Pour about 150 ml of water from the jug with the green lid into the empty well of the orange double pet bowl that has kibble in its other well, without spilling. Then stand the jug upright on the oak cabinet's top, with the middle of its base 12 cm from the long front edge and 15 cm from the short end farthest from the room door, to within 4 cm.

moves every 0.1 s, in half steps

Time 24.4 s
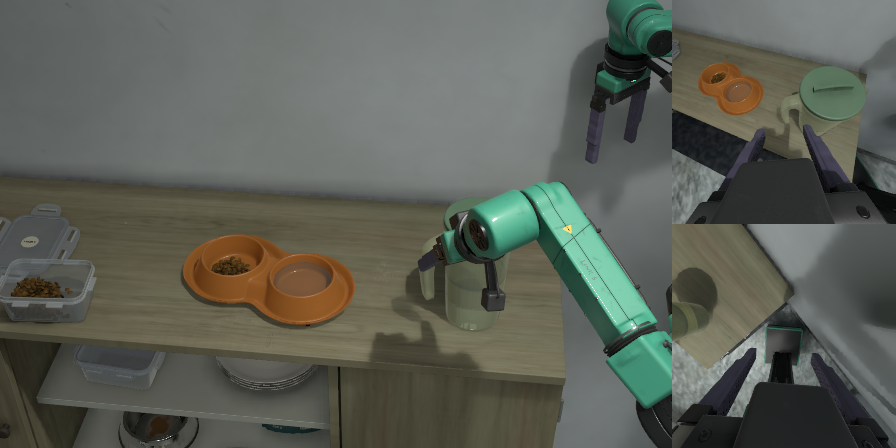C539 R607737585500600500580500560080e681687581 L535740523480576561595499531055e597723439

hold
hold
hold
hold
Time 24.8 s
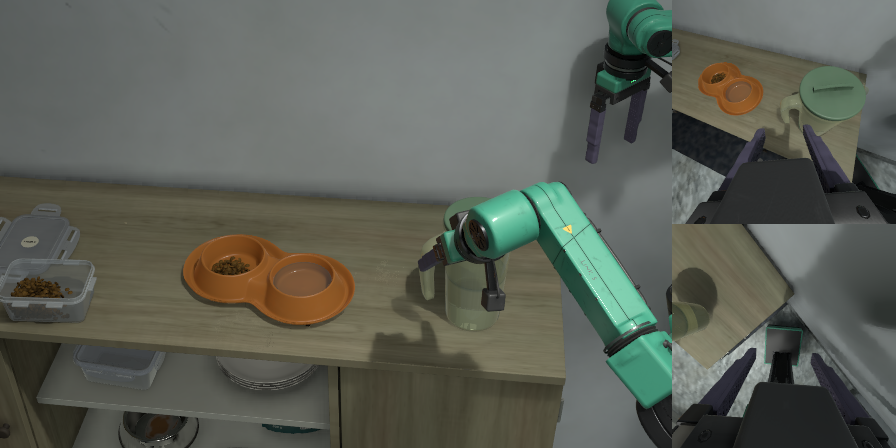C539 R607737585500600500580500560080e681687581 L536740523480576561595499531055e597723439

done
